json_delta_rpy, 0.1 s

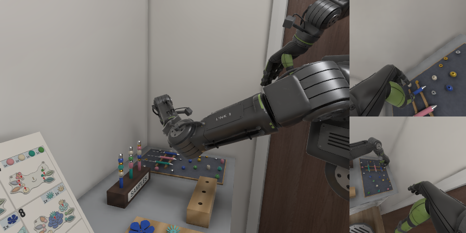R 293 43 368, 0 0 -100, 100 0 0, 96, tips 15 -12 123, 21 106 124, 4 106 125, -13 107 122, -28 104 102. L 629 271 74, 0 1 -100, -76 64 1, 13, tips 15 -27 124, 15 -66 125, 6 -44 74, -10 -40 66, -22 -39 60. Base. Camera -234 645 404, 89 -39 -21, -40 -92 3

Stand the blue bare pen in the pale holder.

{"right": {"position": {"x": -0.4, "y": 0.0, "z": 0.1}}, "left": {"position": {"x": 3.6, "y": 4.6, "z": -16.6}, "rotation": {"roll": -0.4, "pitch": 0.1, "yaw": -0.5}}}
